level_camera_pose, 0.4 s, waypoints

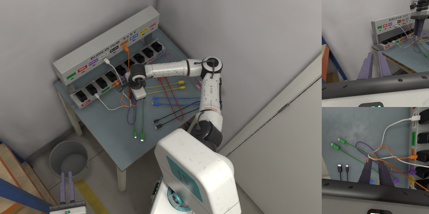R 9 1376 629, -6 100 -1, -43 -1 90, 20. L -241 1288 243, -18 17 97, 98 3 18, 16. Base. Camera 2254, 10 91 40, 99 -10 0
R502844407494600499457499590020 L440822311482517597598503518016 B500500500

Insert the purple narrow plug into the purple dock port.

R505848390498600495412501547020
